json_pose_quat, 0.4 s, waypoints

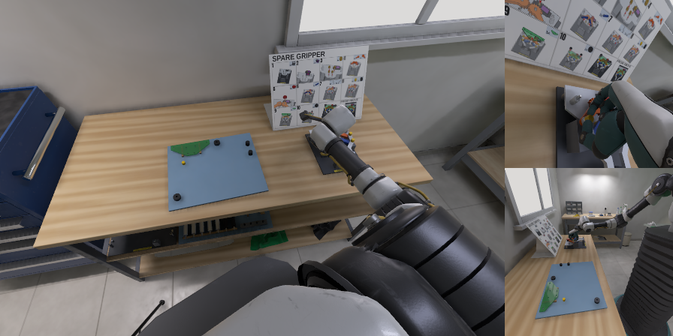R 430 -597 869, 2 -5 -100, 63 -77 5, 2, tips 18 34 106, 18 57 108, 7 45 63, -10 43 56, -22 42 51. Base. Head -31 53. Camera 58 -43 1494, 51 -31 -80, -52 -85 0
{"arm": {"position": [0.430, -0.597, 0.869], "rotation": [0.025, 0.942, 0.336, 0.002], "gripper": 0.002, "thumb": [0.018, 0.034, 0.106], "index": [0.018, 0.057, 0.108], "middle": [0.007, 0.045, 0.063], "ring": [-0.010, 0.043, 0.056], "little": [-0.022, 0.042, 0.051]}, "base": [0.000, 0.000, 0.000], "head": [-0.548, 0.922]}

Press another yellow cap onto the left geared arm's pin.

{"arm": {"position": [0.429, -0.597, 0.861], "rotation": [0.023, 0.942, 0.335, 0.001], "gripper": 0.000, "thumb": [0.020, 0.048, 0.099], "index": [0.022, 0.042, 0.099]}, "head": [-0.547, 0.922]}
